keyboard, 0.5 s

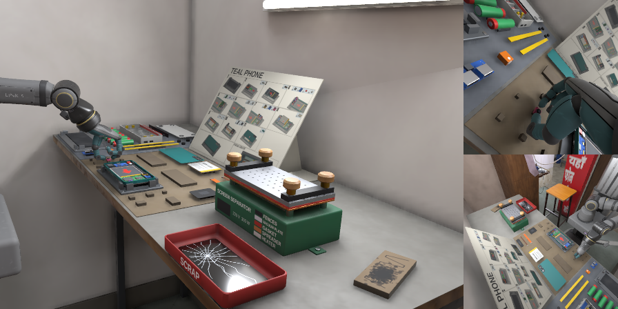R -328 346 1144, 0 100 0, 84 0 54, 6, tips 15 26 91, 15 53 92, 5 37 62. Base. Camera 353, 1 26 96, 100 -4 0

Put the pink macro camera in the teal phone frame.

> x6 thumb 0 3 0 index 0 -6 0
